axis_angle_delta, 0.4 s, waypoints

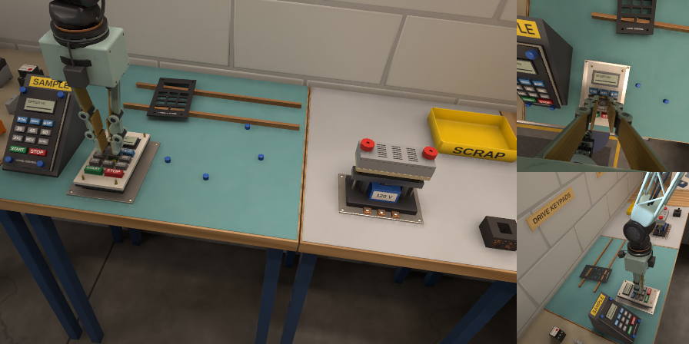R 590 -87 88, 0 0 -100, 0 -100 0, 21. Camera -35 -448 669, 71 5 -70, 13 -99 6

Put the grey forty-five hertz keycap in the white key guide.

position: 0.0 0.0 -1.8; rotation: -0.66 0.44 0.61 0.1; gripper: 1.6
